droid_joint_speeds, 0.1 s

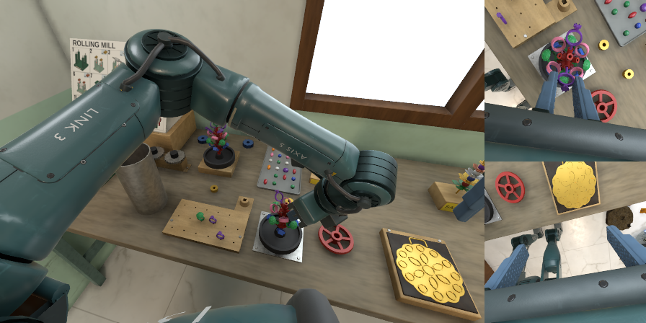R joints -26 123 34 117 -62 80 -138, 377 -299 286, 0 0 -100, 0 -100 0, 110. L joints 103 -3 -111 96 -94 89 -36, 412 -20 152, 29 32 -90, 73 -68 -1, 22. Torso joints 461. Base. Head 16 41. Camera 110 23 547, 72 20 -66, 27 -96 0

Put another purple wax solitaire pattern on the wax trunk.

[0.00, 0.00, 0.00, 0.00, 0.00, 0.00, 0.00, 0.00, -0.03, 0.02, -0.03, -0.01, -0.03, -0.03, -0.02, 0.81, 0.000, 0.000, 0.000, 0.00, 0.00, 0.00]
